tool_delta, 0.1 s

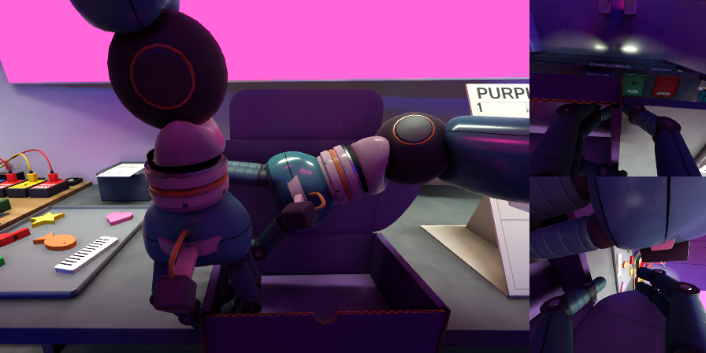R -67 145 281, -91 41 10, -40 -91 4, 41, tips 0 -25 144, 12 33 146, -12 34 147. L -53 218 212, 3 99 13, -100 3 0, 6, tips 0 12 145, 12 -12 145, -12 -11 146. Base. Head 0 17. Camera 246, 0 29 96, 100 0 0

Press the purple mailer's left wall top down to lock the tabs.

R498474507501501500547t500453498i500500500m500500500 L498500499500500500494t500493497i500505499m500506499 B500500500
